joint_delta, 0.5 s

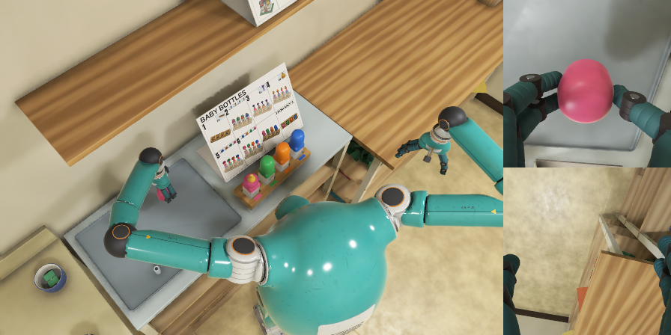R joints 84 146 -58 135 128 -96 -26, 151 -429 282, 0 0 -100, 75 66 0, 126, tips 0 -75 146, 12 74 147, -12 74 147. L joints 76 87 -75 102 -84 78 57, 431 397 81, 0 0 -100, 91 42 0, 42, tips 0 29 145, 12 -30 146, -12 -29 146. Torso joints 486. Base. Camera -305 346 1453, 46 -18 -87, -34 -94 2

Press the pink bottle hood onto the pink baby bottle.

R499499499500499500500500 L599434554638539602730485t500470489i500525493m500524492 B500500500
